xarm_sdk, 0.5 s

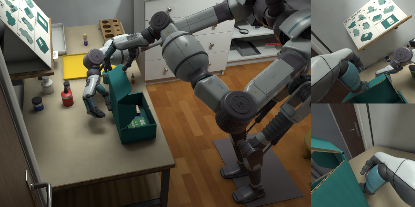R 877 28 880, -43 56 -71, 80 61 0, 30, tips 22 33 153, 30 83 155, 6 83 154. L 810 29 1114, 34 2 -94, -94 -3 -34, 44, tips 21 -26 153, 30 -90 154, 6 -91 154. Base. Camera 980 1175 1913, -21 -72 -66, -96 26 2
right.set_servo_cartesian([876.9, 27.9, 880.0, -179.9, -45.1, 127.3])
right.set_gripper_position(215)
right.move_thumb(21.6, 32.5, 153.2)
right.move_index(30.0, 83.1, 154.8)
right.move_middle(6.0, 83.0, 154.3)
left.set_servo_cartesian([810.2, 28.7, 1113.7, -160.3, 0.4, -88.2])
left.set_gripper_position(315)
left.move_thumb(21.0, -25.8, 153.0)
left.move_index(29.7, -90.2, 154.3)
left.move_middle(6.2, -90.5, 154.0)
base.move(0.0, 0.0, 0.0)

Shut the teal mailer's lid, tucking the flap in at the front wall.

right.set_servo_cartesian([877.5, 27.8, 879.8, -179.9, -45.1, 127.3])
right.move_thumb(21.4, 32.5, 153.1)
right.move_index(29.9, 82.8, 154.5)
right.move_middle(5.5, 83.8, 154.3)
left.set_servo_cartesian([832.6, 29.8, 1101.9, -169.7, 0.1, -88.4])
left.set_gripper_position(318)
left.move_thumb(21.1, -25.7, 153.0)
left.move_index(29.7, -90.1, 154.2)
left.move_middle(6.3, -91.2, 154.1)
base.move(-0.1, 0.2, 0.0)
